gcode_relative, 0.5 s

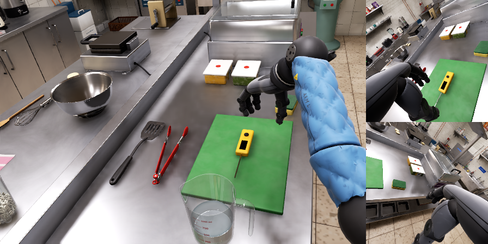R 432 30 303, 0 0 -100, 100 0 0, 96, tips 17 -13 122, 29 106 124, 6 107 125, -18 107 121. L 453 472 221, 2 -5 -100, -98 -22 -1, 61, tips 17 -9 124, 27 -86 125, 6 -88 125, -16 -87 121. Camera -42 875 660, 77 -27 -58, -42 -90 -13

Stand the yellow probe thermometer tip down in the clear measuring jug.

T1 G91 G1 X0.0 Y-0.3 Z0.0
T2 G91 G1 X79.7 Y-21.8 Z-72.0 A-1.9 B-0.1 C14.0 S62.5
T2 M100 (thumb) 0.0 5.9 0.0
T2 M100 (middle) 0.0 2.8 0.0
